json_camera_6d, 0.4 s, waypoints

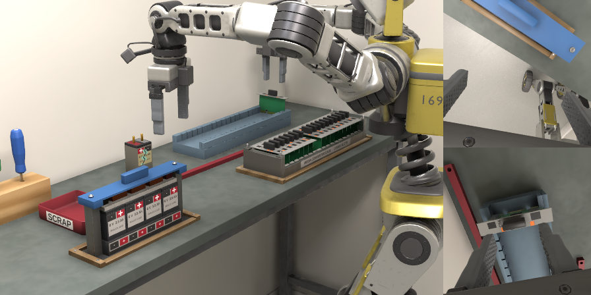R 168 -223 2351, 1 95 32, 77 19 -60, 50. L -102 -55 1501, 1 95 32, 35 -30 89, 110. Base. Camera 687, -1 -95 -32
{"right": {"position": [0.168, -0.223, 2.351], "rotation": [0.632, -0.251, 0.733, 0.775, 0.194, -0.602], "gripper": 0.050}, "left": {"position": [-0.102, -0.055, 1.501], "rotation": [-0.937, -0.103, 0.333, 0.348, -0.301, 0.888], "gripper": 0.110}, "base": [0.000, 0.000, 0.000]}

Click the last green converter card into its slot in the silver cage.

{"right": {"position": [0.163, -0.181, 2.367], "rotation": [0.632, -0.251, 0.733, 0.775, 0.195, -0.601], "gripper": 0.050}, "left": {"position": [-0.102, -0.055, 1.501], "rotation": [-0.937, -0.102, 0.333, 0.348, -0.301, 0.888], "gripper": 0.110}, "base": [0.000, 0.000, 0.000]}
